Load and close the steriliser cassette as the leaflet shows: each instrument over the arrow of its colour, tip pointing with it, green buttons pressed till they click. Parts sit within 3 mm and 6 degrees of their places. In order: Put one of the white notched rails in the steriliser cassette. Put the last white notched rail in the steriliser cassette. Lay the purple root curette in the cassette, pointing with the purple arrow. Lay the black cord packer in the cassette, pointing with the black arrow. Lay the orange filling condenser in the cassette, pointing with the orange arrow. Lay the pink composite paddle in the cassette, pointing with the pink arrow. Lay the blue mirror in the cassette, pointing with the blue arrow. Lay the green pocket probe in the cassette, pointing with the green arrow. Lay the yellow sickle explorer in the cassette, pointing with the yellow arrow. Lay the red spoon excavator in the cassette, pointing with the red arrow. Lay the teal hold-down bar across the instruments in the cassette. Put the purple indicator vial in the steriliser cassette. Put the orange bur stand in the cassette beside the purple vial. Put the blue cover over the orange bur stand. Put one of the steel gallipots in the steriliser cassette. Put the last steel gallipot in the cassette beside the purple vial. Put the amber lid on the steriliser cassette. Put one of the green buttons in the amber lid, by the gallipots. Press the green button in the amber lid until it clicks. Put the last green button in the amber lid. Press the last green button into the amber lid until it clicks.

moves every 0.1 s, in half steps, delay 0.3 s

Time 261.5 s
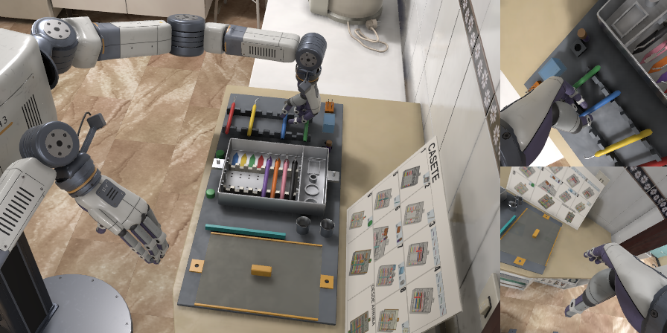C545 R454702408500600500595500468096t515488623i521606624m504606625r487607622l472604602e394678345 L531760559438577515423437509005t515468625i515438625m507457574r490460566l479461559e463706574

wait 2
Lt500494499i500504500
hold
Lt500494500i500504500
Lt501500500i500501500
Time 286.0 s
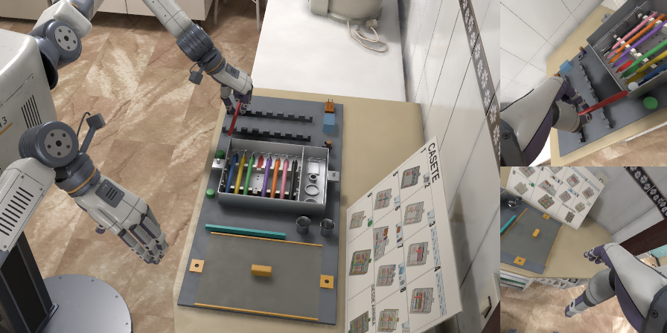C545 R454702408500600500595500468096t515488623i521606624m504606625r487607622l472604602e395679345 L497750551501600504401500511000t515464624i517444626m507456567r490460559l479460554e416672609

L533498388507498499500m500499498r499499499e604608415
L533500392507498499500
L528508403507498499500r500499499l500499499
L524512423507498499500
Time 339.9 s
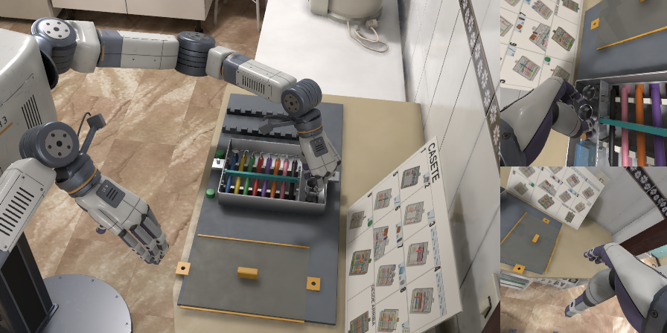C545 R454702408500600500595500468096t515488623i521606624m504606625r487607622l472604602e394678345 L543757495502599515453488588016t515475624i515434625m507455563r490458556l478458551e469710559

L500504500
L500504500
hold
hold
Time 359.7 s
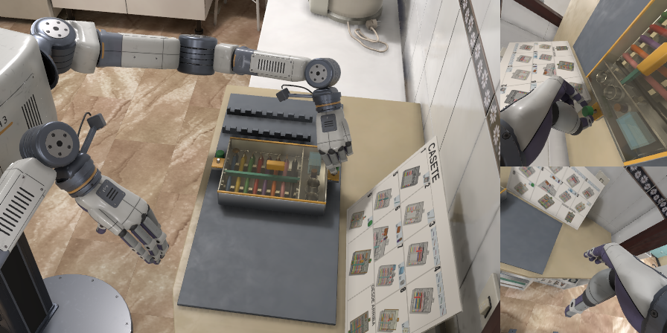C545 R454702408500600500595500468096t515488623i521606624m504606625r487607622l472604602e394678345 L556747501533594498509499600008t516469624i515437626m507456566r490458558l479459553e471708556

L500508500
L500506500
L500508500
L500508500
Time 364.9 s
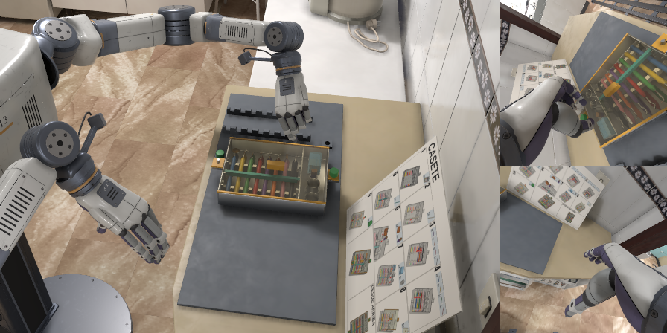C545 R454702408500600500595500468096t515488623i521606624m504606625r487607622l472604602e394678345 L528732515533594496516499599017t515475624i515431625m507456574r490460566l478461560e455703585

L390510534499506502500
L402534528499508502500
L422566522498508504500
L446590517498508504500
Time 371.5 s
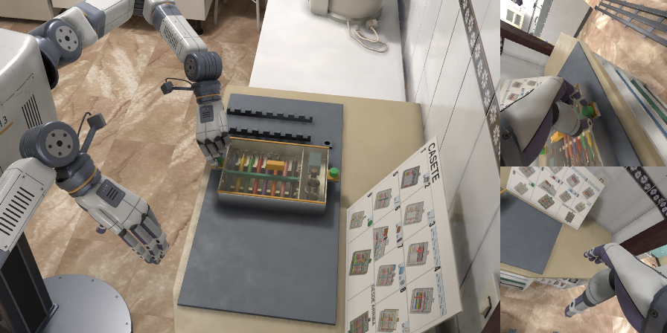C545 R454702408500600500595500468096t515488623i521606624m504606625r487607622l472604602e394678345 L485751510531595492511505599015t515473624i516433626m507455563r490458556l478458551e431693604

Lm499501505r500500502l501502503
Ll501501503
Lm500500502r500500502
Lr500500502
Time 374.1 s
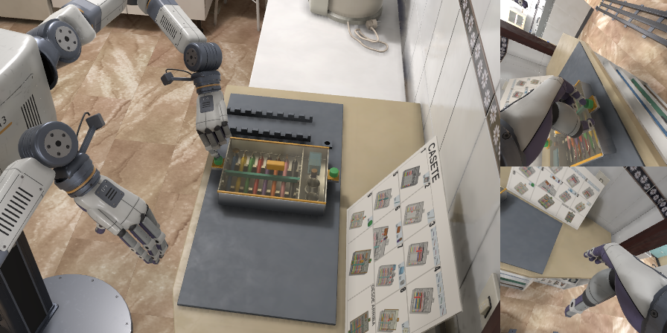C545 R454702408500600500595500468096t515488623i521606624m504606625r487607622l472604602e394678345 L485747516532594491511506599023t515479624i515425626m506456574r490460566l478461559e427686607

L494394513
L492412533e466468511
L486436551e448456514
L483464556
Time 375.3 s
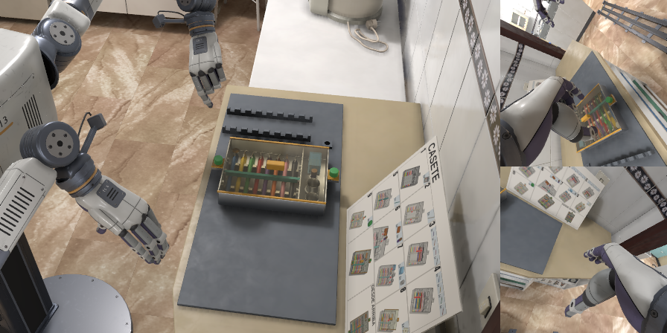C545 R454702408500600500595500468096t515488623i521606624m504606625r487607622l472604602e394678345 L482716528532594492511505599040t515491624i515415625m506456574r490460566l478461559e412672610

hold
hold
hold
hold
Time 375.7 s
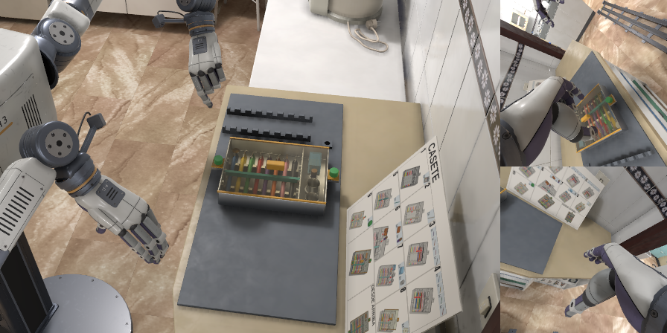C545 R454702408500600500595500468096t515488623i521606624m504606625r487607622l472604602e394678345 L482716528532594492511505599040t515491624i515415625m506456574r490460566l478461559e412672610

hold
hold
hold
hold
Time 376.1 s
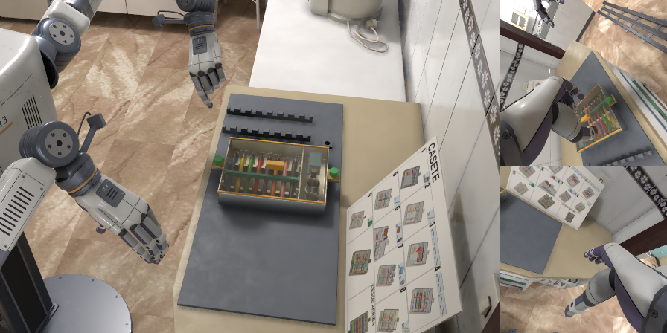C545 R454702408500600500595500468096t515488623i521606624m504606625r487607622l472604602e394678345 L481716528532594492511505599040t515491624i515415625m506456574r490460566l478461559e412672610

hold
hold
hold
hold
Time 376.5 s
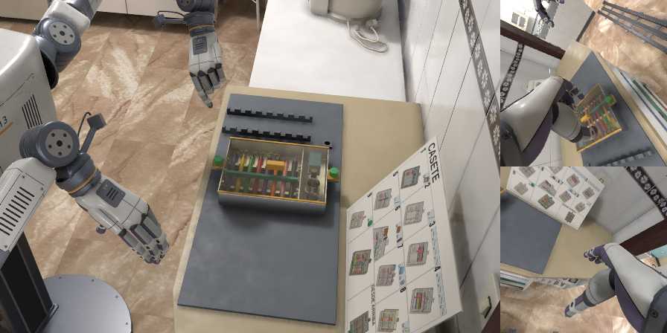C545 R454702408500600500595500468096t515488623i521606624m504606625r487607622l472604602e394678345 L482716528532595492511505599040t515491624i515415625m506456574r490460566l478461559e412672610

done
